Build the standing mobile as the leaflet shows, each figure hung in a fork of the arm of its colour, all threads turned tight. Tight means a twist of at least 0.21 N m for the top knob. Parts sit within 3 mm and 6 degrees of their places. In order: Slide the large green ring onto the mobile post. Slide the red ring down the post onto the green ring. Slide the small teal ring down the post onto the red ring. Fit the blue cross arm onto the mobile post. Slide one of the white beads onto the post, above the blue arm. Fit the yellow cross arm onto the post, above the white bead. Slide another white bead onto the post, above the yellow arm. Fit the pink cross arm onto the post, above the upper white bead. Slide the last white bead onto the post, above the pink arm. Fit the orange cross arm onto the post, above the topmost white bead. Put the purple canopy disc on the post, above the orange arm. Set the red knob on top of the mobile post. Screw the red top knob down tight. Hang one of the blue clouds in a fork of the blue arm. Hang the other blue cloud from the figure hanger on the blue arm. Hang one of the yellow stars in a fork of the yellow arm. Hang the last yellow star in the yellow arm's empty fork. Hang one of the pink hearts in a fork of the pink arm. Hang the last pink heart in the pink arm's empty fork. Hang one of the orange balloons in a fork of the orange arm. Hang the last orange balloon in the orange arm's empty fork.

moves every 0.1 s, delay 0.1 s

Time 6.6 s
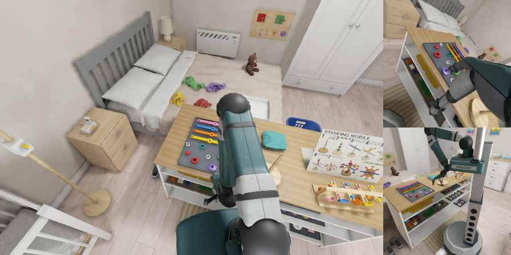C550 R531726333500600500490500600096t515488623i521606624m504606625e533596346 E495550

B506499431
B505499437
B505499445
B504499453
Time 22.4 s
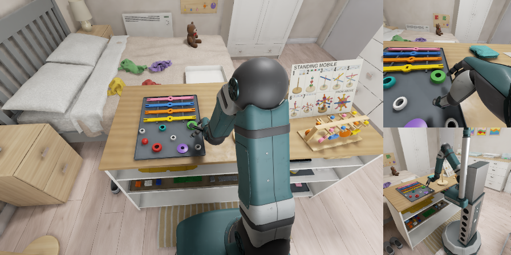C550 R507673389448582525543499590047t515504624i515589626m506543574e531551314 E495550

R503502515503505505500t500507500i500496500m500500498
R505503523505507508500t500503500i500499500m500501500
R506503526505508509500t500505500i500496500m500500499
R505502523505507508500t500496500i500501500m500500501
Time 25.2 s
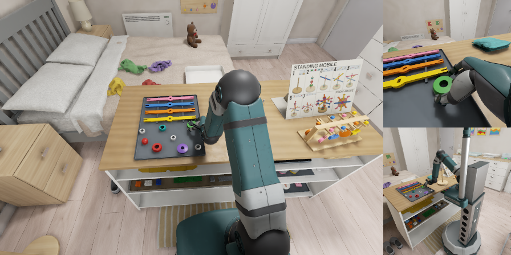C550 R503684405440571537552499586038t516511624i515584626m506544574e528566330 E495550

Rt500502500i500497500
Rt500506500i500493500m500500497
Rt500507500
Rt500508499i500492499m500500497
Rt500508499m500500497
Rm500500497
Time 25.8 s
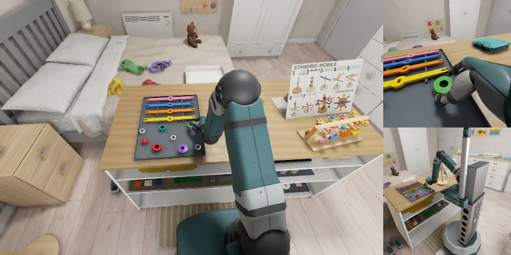C550 R503684405440571537552499586035t515513624i515582626m506544571e528566330 E495550

Rm500500497
Rm500500497
R500498500
R501489499i501492500m500500497
R503477499
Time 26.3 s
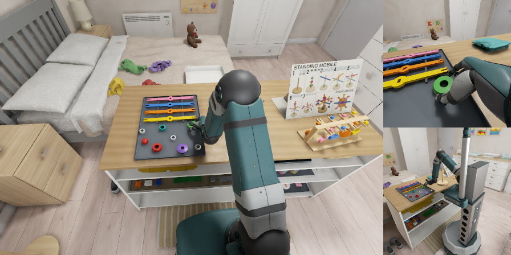C550 R503683405440571537552499586035t515513624i515582625m506544567e528566330 E495550

R511465497500502500500m500500497
R520458494500504500500
R529456491500505500500
R532457491500506500500m500501499
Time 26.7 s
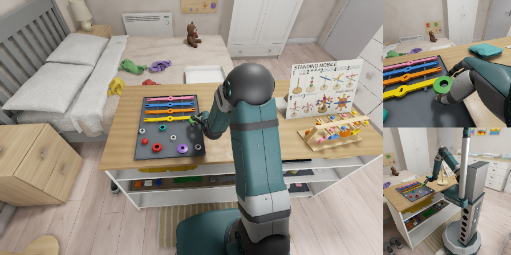C550 R507671404441571539554499584035t515513624i515582626m506544564e532557321 E495550

R535458491500507500500
R537458490500508500500
R538459489500508500500
R539460490500508500500
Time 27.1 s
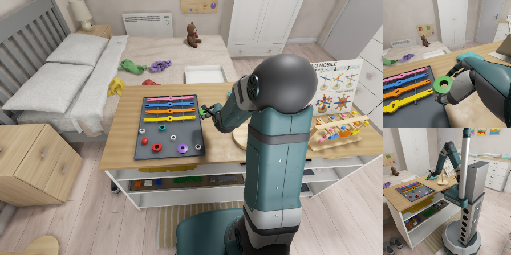C550 R521653400445571544562499579036t515513624i515582626m506545563e538545305 E495550

R539461490500508500500
R539461490500508500500
R540462489500509500500
R541462489500509500500
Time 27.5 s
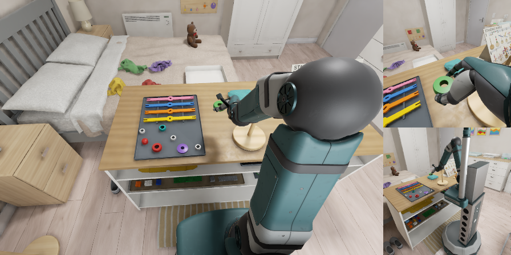C550 R537637396450570551571499571036t515513624i515582626m506545563e542538288 E495550

R542463489500509500500
R543464489500510499500
R545468488499510499500
R546472487499511500500
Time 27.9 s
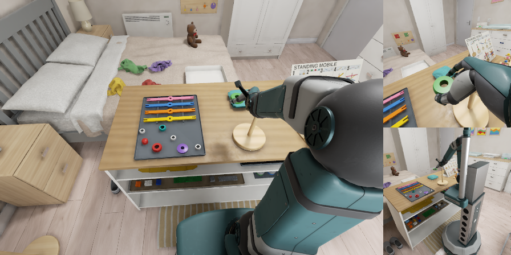C550 R553622392457570557579499561036t515513624i515582626m506545563e543535273 E495550

R548480487500511500500
R548489487500511500500
R539500490500509499500
R527506493500506500500
